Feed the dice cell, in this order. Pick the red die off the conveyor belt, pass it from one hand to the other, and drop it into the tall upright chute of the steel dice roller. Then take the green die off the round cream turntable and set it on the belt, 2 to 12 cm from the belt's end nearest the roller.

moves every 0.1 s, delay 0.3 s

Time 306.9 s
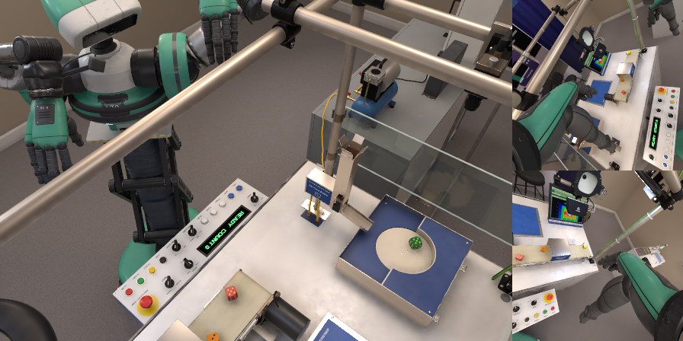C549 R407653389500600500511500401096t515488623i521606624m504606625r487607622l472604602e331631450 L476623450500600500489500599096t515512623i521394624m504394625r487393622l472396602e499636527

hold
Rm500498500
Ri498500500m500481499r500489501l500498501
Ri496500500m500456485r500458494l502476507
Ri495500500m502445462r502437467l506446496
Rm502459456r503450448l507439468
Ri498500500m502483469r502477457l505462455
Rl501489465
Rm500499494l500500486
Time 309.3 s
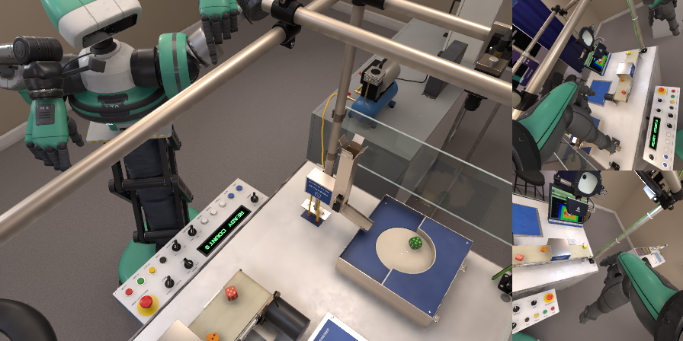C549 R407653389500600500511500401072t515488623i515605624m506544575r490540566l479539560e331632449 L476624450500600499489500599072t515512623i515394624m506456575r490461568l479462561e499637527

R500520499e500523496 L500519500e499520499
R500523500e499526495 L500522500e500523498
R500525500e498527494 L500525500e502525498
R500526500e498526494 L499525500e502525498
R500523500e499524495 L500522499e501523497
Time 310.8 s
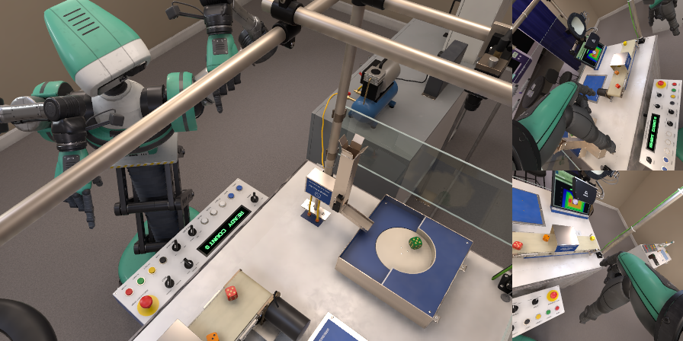C549 R408690388500600501511501401072t515488623i515605624m506544575r490540566l479539560e329670440 L477660449500600500489500599072t515512623i515394624m506456575r490460566l479461560e501672523

R500521500e499523493 L500521500e501523496
R500521500e499523493 L500520499e501522495
R500521499e499523493 L500520499e501523495
R500521499e499523493 L500521500e501524495
R500521500e499524492 L500521500e501524495
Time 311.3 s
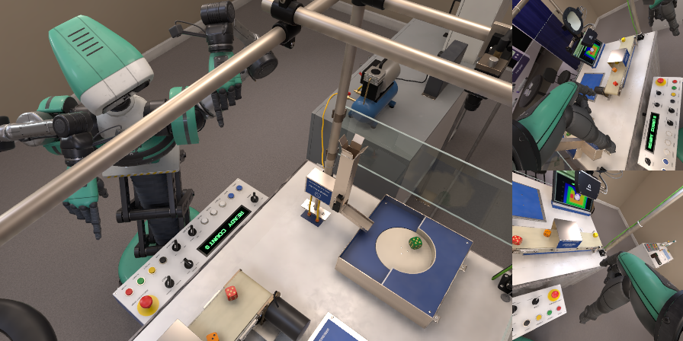C549 R408700388500600501511501401072t515488623i515605624m506544575r490540566l479539560e328683437 L476670449500600500489500599072t515512623i515394624m506456575r490460566l479461560e501685521

R500520500e499524492 L500521500e501523494
R500520500e500523492 L500520500e501523494
R500520500e500523492 L500519500e500522494
R500520500e500523492 L500519500e500523494
R500519501e500524492 L500519501e500523494
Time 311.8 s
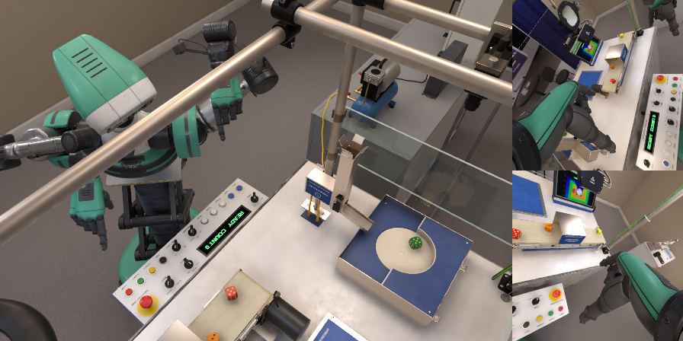C549 R408711387501600501511501401072t515488623i515605624m506544575r490540566l479539560e328696432 L476682448500600500489500599072t515512623i515394624m506456575r490460566l479461560e502698518

R500519501e500524492 L500519501e500523494
R500519501e500524491 L500519501e500523494
R500519501e501524491 L499519501e500523494
R500516501e501523492 L499517501e498522494
R499512501e503522493 L499513502e496519494
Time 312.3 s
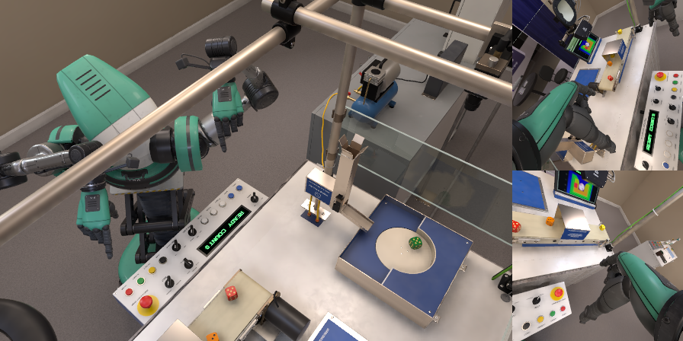C549 R408722388501600501511501401072t515488623i515605624m506544575r490540566l479539560e328709428 L477692449500600500489500599072t515512623i515394624m506456575r490460566l479461560e502711515

R500508502e503516495 L500508502500500500500e496514496
R500503502499500500500e502508497 L500504502e498507499
R500499503 L500501503499500500500
hold
L500501500
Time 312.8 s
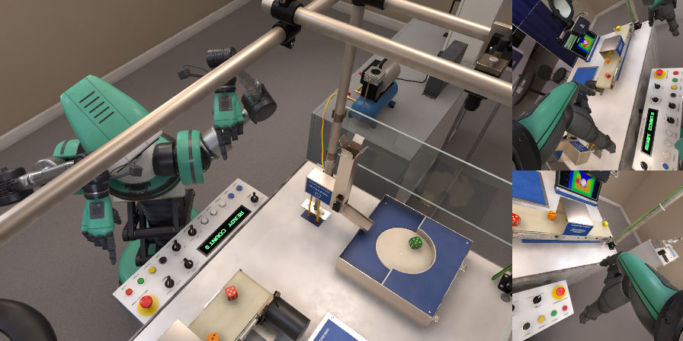C549 R408728388501600500511500401072t515488623i515605624m506544575r490540566l479539560e329718425 L476698449499600500489500599072t515512623i515394624m506456575r490460566l479461560e501720513

hold
L500501498
R501502498t500504501i500496501 Lt500496501i500504501
R506503498501499498500t500510501i500491501 Lt500490501i500509501
R513506495501498494500t500511501i500488501 Lt500489501i500512501
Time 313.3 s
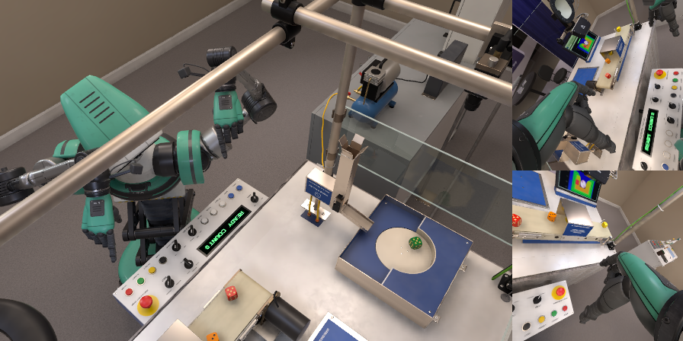C549 R407728389501600500511500401072t515488623i515605624m506544575r490540566l479539560e329718425 L476698450499600499489501599072t515512623i515394624m506456575r490460566l479461560e501720513

R522510491502496490500t500513500i500487500 Lt500487500i500513500
R530515488502495487500t500512500i500487500 Lt500488500i500513500
R537517486502494485500t500512500i500494500 Lt500488500i500506500
R541518485503494483500t500507500i500494500 Lt500493500i500506500
R542519484503494482500t500503500i500496500 Lt500497500i500504500
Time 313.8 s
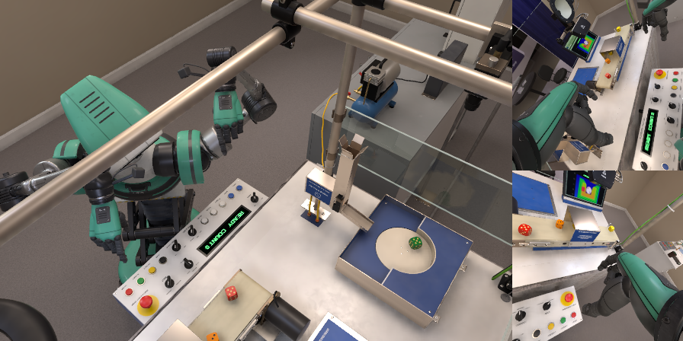C549 R417732385514599503516501401046t515504624i516588625m506544575r490540566l479539560e331722421 L476698450500600499489501599047t515496624i516412625m506456575r490460566l479461560e501720513

R542520484503493482500t501514499i501483499m500500498r500500498l500500499 Lt501486499i501517499m500500498r500500498l500499498
R541519484503493482500t500501500i500499500m500500499r500500499l500499500 Lt500499500i500501500m500500499r500500499l500499500
R542519484503494482500i499503500 Li499497500
R542519484502494482500m500500501r500500501l500500501 Lm500500501r500500501l500500501
R541519485502494482500
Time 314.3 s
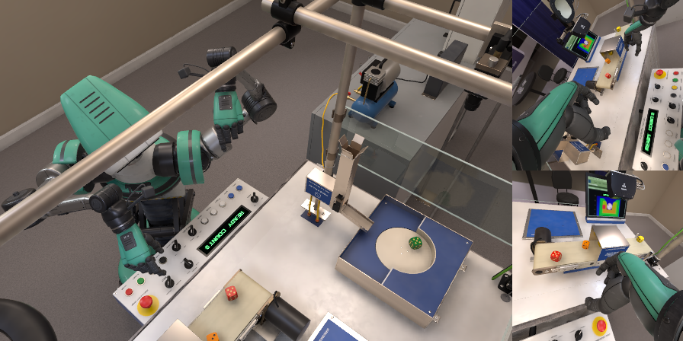C549 R441741377543590513528500404026t516518624i516574625m506544573r490540565l479539559e338735414 L476699450500600499489501599026t516482624i516426625m506456573r490460565l479461559e501720513

R537518487502495484500
R530515489502496487500
R520509492501497490500
R512505495500498494500
R505502498500500497500
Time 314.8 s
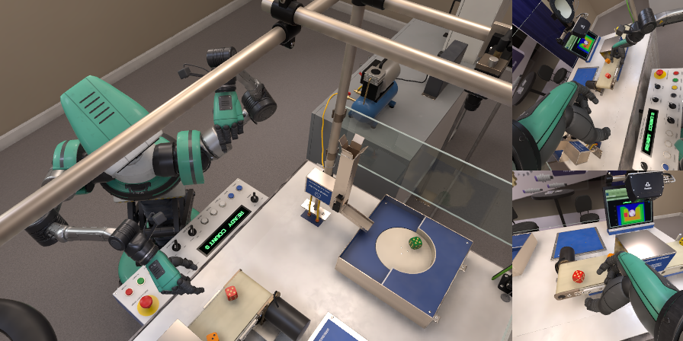C549 R462750370564573523538496407035t515512624i515581625m506544574r490540566l478539560e347748411 L476699450500600499489501599036t515488624i515419625m506456574r490460566l479461560e501720513

hold
hold
R505502500t500502500i500498500
R511504499499500501500t500505500i501496500r500500499l500500499
R518507498498500502500t500502500i500498500r500500499e516492506
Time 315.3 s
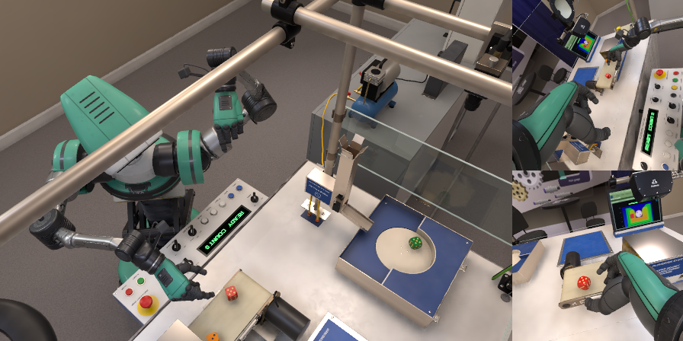C549 R465751369568569524538494408035t515512624i515581625m506544574r490540566l478539560e349751411 L476699450500600499489501599036t515488624i515419625m506456574r490460566l479461560e501720513

R523511498498501502500t500505500i500496500m500500499e521487508
R523514499498502501500t500501500i500499500m500499500r500500501l501500500e520490508
R520516499t500504500i500496500r500501500e517494507
R514517500499501500500t500499500i500501500r500500501e510496505
R509516500i500501500e506498503
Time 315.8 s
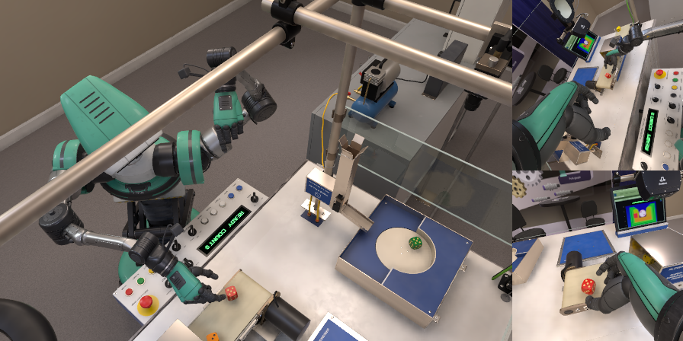C549 R476757368567572521538492408028t515517624i515577625m506543574r490540566l479539559e358747414 L476699450500600499489501599036t515488624i515419625m506456574r490460566l479461560e501720513

R505511500m500501500
R502506501
R500503501
hold
R500500500
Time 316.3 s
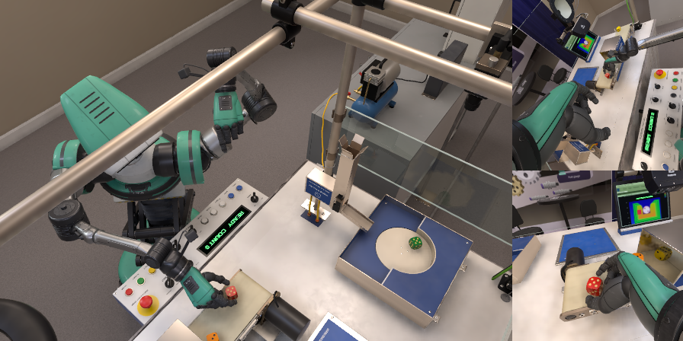C549 R480763368567572520537492408029t515516624i515578625m506544574r490540566l479539559e362746415 L476699450500600499489501599036t515488624i515419625m506456574r490460566l479461560e501720513

Rt500503500i500498500
Rt500509500i500492500
Rt500512500i500489500
Rt500511500i500489500
Rt500501500i500499500
Rt500505499i501495499m500500499r500500499l500500499
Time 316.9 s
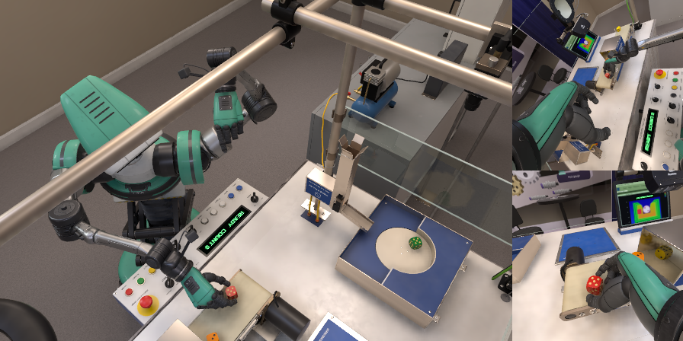C549 R480764368567572520537492407019t515524624i515571625m506544574r490540566l479539559e362747415 L476699450499600499489501599036t515488624i515419625m506456574r490460566l479461560e501720513

Rt500510497i501489497m500500497r500500497l500500497
Rt501513496i502486496
Ri501488497m500500497r500500497l501500497
Rt501513497i501487497m500500497r500500497l501501498
Ri501487497m500500497r500500497l501501498
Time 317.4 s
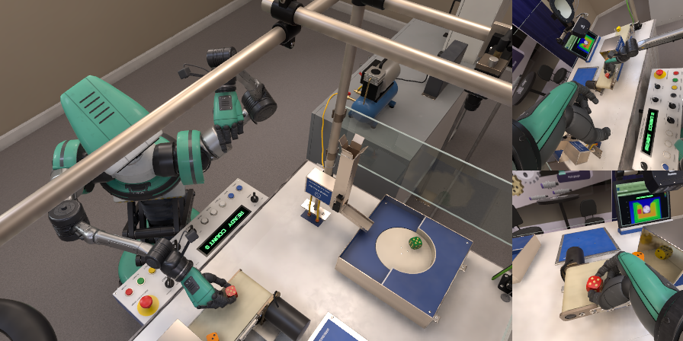C549 R480764368567572520537492407012t515528624i516566625m506544572r490540564l479539557e362747415 L476699450499600499489501599036t515488624i515419625m506456574r490460566l479461560e501720513

Rm500500497r500500497l500500498
Rm500500497r500500497l500500498
R500499500 L500500500
R499495500m500500497r500501498l500501498 L501501497501499502500
R497488500 L502504494501497504500e499500502
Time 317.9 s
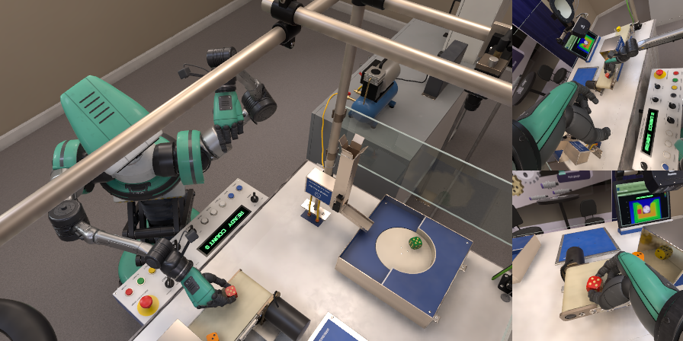C549 R480764368567572520537492407012t515528624i515566625m506544567r490540560l479540554e362747415 L476699450499600499489501599036t515488624i515419625m506456574r490460566l479461560e501720513

R495480500499499500500m500500497r500501498 L504507489501495507500e499501504
R494474502498499500500 L505510485502492511500
R494472504496498498500m500501499r499501499l500501499 L507513481503490513500
R494473507494496497500e488486500 L508515479503490515500
R496480509491494496500e483487500 L508515478502490515500
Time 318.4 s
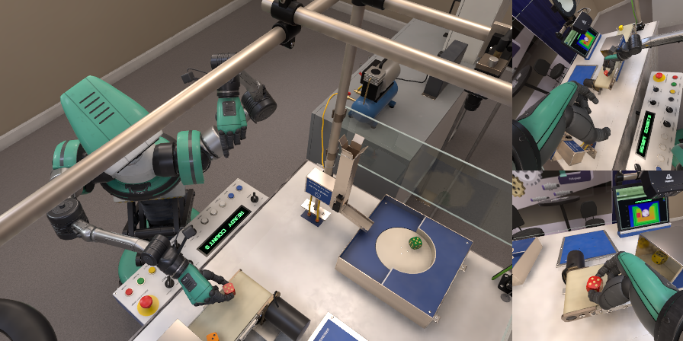C549 R478756368567572519538490408012t515528624i515566625m506544563r490541557l479541552e361743416 L478702445489599501482497598036t515488624i515419625m506456574r490460566l479461560e501721513

R498487512489492495500r500502499e482493498 L508515478503489515500
R498492513488491494500 L508516478503489515500
R499492513487491494500 L508516478502489516500
R500492513487491494500 L508515478503489515500
R500492514487491493500 L508515479503489515500
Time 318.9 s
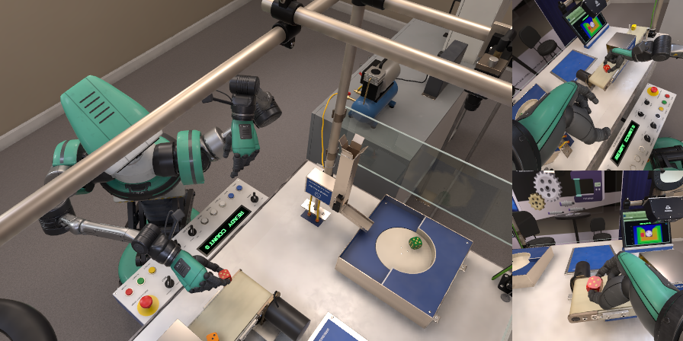C549 R477746373571569515546471416012t515528624i515566625m506545563r490543556l478542551e353739415 L481710433460592502466484592036t515488624i515419625m506456574r490460566l479461560e506725509

R499493514487491493500 L507516479502489515500
R499494513487491494500 L507516479503489515500
R499494512488492495500 L508516478503489515500
R499494509490493495500 L507516478502489515500
R500497507494495496500 L507517479503489515500
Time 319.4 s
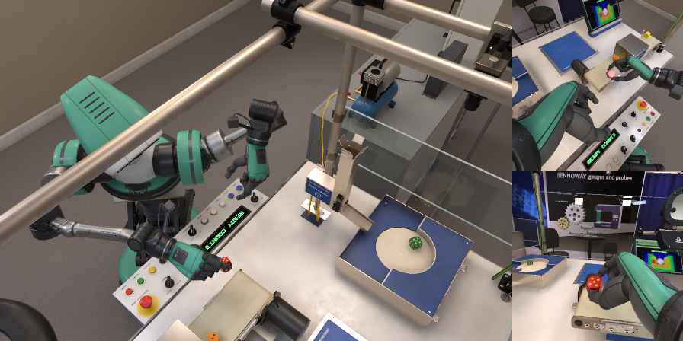C549 R477742380576564510554446436012t515528624i515566625m506545563r490543556l478542551e346741413 L484718421436576496455467583036t515488624i515419625m506456574r490460566l479461560e510732505

R500498505496497498500 L507516479503489516500
L507516479503489516500
R500499501 L507517480503489515500
L506516480502489515500
L506516479502489515500
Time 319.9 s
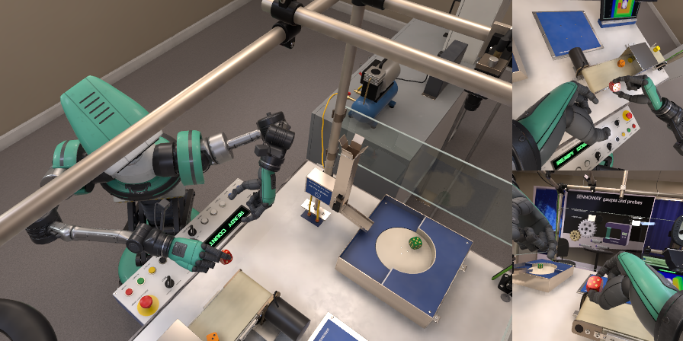C549 R476740383579561509555436447012t515528624i515566625m506545563r490543556l478542551e344744412 L488726408418555484452448571036t515488624i515419625m506456574r490460566l479461560e514740501

L506516479503489515500
L506516480503489515500
L505515482503490514500
L504513484502491512500
L503509488501493508500
